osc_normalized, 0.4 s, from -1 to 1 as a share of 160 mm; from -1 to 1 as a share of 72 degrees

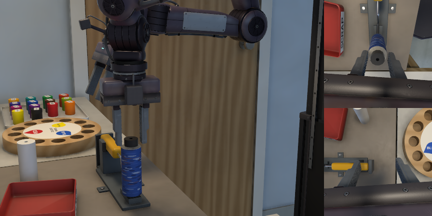R 460 -264 184, 42 -4 -91, -10 -99 0, 69. L 497 -15 142, 0 1 -100, -96 27 0, 39. Base. Camera 913 781 428, -51 -83 -24, -85 53 -1

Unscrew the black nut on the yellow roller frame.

[0.000, 0.000, 0.000, 0.000, 0.000, 0.000, -0.25, 0.001, -0.001, 0.006, 0.001, 0.002, -0.715, 0.29, 0.000, 0.000, 0.000]
